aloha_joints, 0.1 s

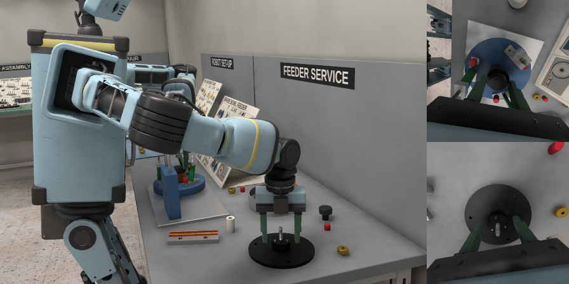R joints 78 71 -93 96 -99 70 -42, 399 -458 37, -1 0 -100, 93 -36 -1, 64. L joints 92 14 -105 126 75 -80 25, 238 16 99, 0 -1 -100, 100 2 0, 47. Torso joints 515. Base. Camera 57 -1256 494, 23 94 -24, 97 -25 -6
[1.604, 0.247, -1.826, 2.202, 1.316, -1.403, 0.436, 0.42, 1.369, 1.245, -1.631, 1.675, -1.725, 1.216, -0.737, 0.58, 0.515, 0.000, 0.000, 0.000]

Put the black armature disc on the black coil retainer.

[1.600, 0.248, -1.828, 2.200, 1.315, -1.401, 0.434, 0.42, 1.379, 1.228, -1.683, 1.653, -1.724, 1.175, -0.737, 0.58, 0.516, 0.000, 0.000, 0.000]
